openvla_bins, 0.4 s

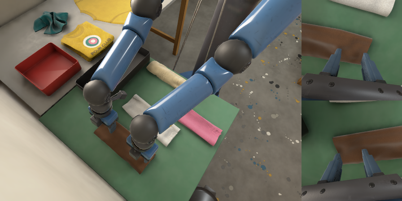R -174 98 689, -8 54 84, 81 52 -26, 48. L -35 196 638, -8 54 83, 79 55 -28, 48. Base. Camera 1503, 1 -47 -88

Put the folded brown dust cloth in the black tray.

129 128 128 129 132 131 130 128 127 129 129 127 123 130 128 128 128
